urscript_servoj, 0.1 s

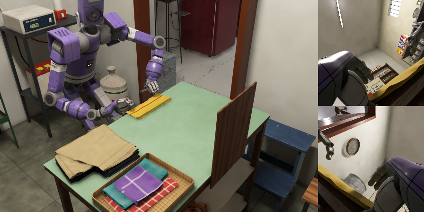R joints 22 22 -14 102 -19 32 26, 499 -86 810, 84 47 -26, 10 33 94, 54, tips 16 11 124, 21 80 125, 4 81 125, -12 80 122. L joints 91 53 -120 101 82 73 -38, 499 119 810, 85 -47 -26, -10 33 -94, 55, tips 16 -10 125, 21 -80 125, 4 -80 125, -13 -81 122. Torso joints 343. Base. Camera 1602 -1059 1766, -57 62 -54, 75 66 -2
servoj([0.3872, 0.3809, -0.2516, 1.7778, -0.3386, 0.5563, 0.4618]) # right
rq_move(111) # right
set_thumb([0.016, 0.011, 0.124]) # right
set_index([0.021, 0.080, 0.125]) # right
set_middle([0.004, 0.081, 0.125]) # right
set_ring([-0.012, 0.080, 0.122]) # right
servoj([1.5901, 0.9296, -2.1014, 1.7645, 1.4244, 1.2784, -0.6660]) # left
rq_move(109) # left
set_thumb([0.016, -0.010, 0.125]) # left
set_index([0.021, -0.080, 0.125]) # left
set_middle([0.004, -0.080, 0.125]) # left
set_ring([-0.013, -0.081, 0.122]) # left
set_torso([0.343])
set_base([0.000, 0.000, 0.0000])

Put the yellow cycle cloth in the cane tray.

servoj([0.3763, 0.4028, -0.2544, 1.8299, -0.3343, 0.5056, 0.4849]) # right
rq_move(117) # right
set_thumb([0.015, 0.013, 0.124]) # right
set_ring([-0.012, 0.081, 0.122]) # right
servoj([1.6095, 0.9615, -2.0990, 1.8185, 1.4375, 1.2441, -0.6788]) # left
rq_move(116) # left
set_thumb([0.015, -0.013, 0.125]) # left
set_ring([-0.012, -0.081, 0.122]) # left
